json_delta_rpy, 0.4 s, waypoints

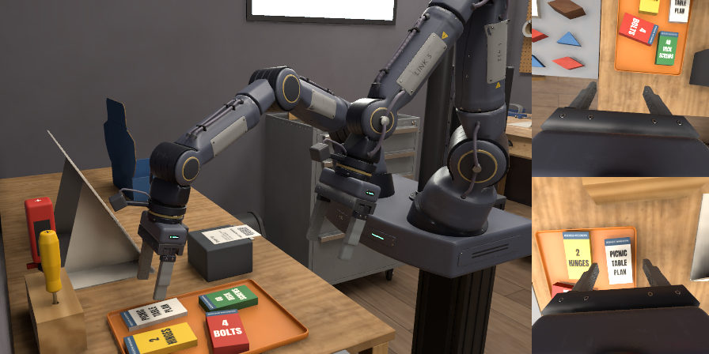R 683 34 70, 25 1 -97, 6 -100 0, 80. L 416 203 161, 34 0 -94, 1 -100 0, 85. Base. Camera 886 851 494, -45 -85 -26, -88 47 1

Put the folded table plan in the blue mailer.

{"right": {"position": {"x": -3.7, "y": 3.5, "z": -43.2}}, "left": {"position": {"x": 0.0, "y": -0.1, "z": 0.0}}, "base": {"forward": 0.0, "left": 0.2, "turn_left": 0.0}}
